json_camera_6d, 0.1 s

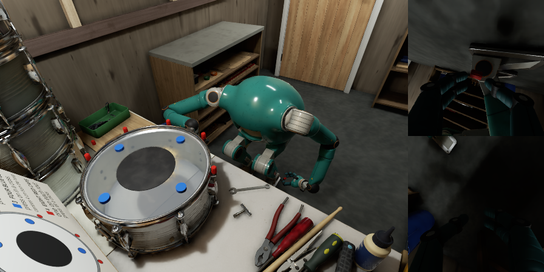R -44 121 1337, 8 75 65, 5 65 -76, 26, tips 0 -22 146, 12 21 146, -12 21 147. L 562 288 1571, -38 -8 92, -77 58 -27, 30, tips 0 25 145, 12 -23 147, -12 -23 147. Base. Camera 1378, -7 -77 -64
{"right": {"position": [-0.044, 0.121, 1.337], "rotation": [0.995, -0.099, -0.014, 0.054, 0.649, -0.759], "gripper": 0.026, "thumb": [0.000, -0.022, 0.146], "index": [0.012, 0.021, 0.146], "middle": [-0.012, 0.021, 0.147]}, "left": {"position": [0.562, 0.288, 1.571], "rotation": [0.512, 0.811, 0.282, -0.769, 0.579, -0.270], "gripper": 0.030, "thumb": [0.000, 0.025, 0.145], "index": [0.012, -0.023, 0.147], "middle": [-0.012, -0.023, 0.147]}, "base": [0.000, 0.000, 0.000]}

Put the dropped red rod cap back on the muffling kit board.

{"right": {"position": [-0.044, 0.121, 1.337], "rotation": [0.995, -0.099, -0.014, 0.054, 0.649, -0.759], "gripper": 0.026, "thumb": [0.000, -0.022, 0.146], "index": [0.012, 0.021, 0.146], "middle": [-0.012, 0.022, 0.147]}, "left": {"position": [0.562, 0.287, 1.572], "rotation": [0.514, 0.808, 0.288, -0.768, 0.583, -0.265], "gripper": 0.031, "thumb": [0.000, 0.024, 0.146], "index": [0.012, -0.023, 0.147], "middle": [-0.012, -0.023, 0.147]}, "base": [0.000, 0.000, 0.000]}
